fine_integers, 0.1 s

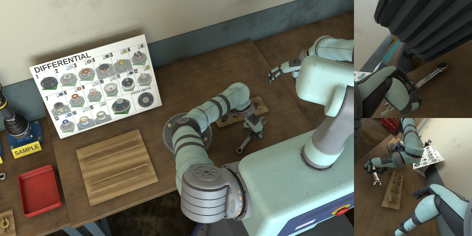R 421 -271 153, 0 1 -100, 50 87 1, 81, tips 13 -8 104, 18 86 105, 4 86 105. L 316 -110 19, -1 -5 -100, 87 48 -3, 3, tips 15 -26 90, 15 -48 92, 5 -37 54. Base. Camera -170 375 1180, 49 -18 -85, -37 -93 -1
42087,-27066,15313,8156,30316,105,8060,1305,-763,10407,1786,8606,10529,390,8647,10541,31585,-10957,1926,15853,26934,-680,349,1457,-2627,8985,1526,-4800,9194,528,-3672,5425,0,0,0

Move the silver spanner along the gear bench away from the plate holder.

42105,-27071,15301,8153,30314,95,8009,1311,-733,10468,1779,8605,10543,393,8666,10539,31647,-11191,667,16097,26810,-678,54,1466,-2903,8867,1614,-4479,8926,524,-3674,5416,11,1,0
